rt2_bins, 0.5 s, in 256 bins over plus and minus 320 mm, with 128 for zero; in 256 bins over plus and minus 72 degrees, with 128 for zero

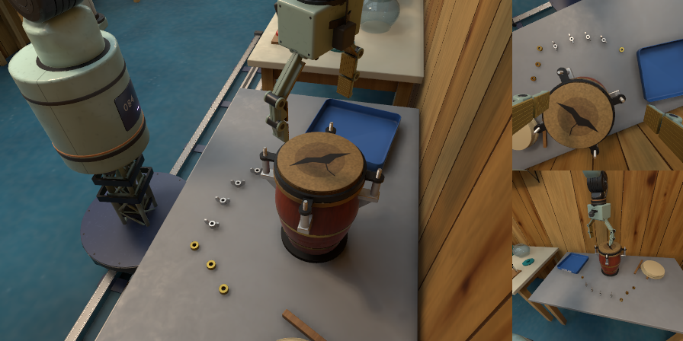R 687 -264 1002, 0 2 -100, 65 76 2, 176. Base. Camera 678 -870 1470, -13 68 -72, 99 13 -7

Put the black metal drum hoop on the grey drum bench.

0 139 97 122 128 128 103 1 128 128 128
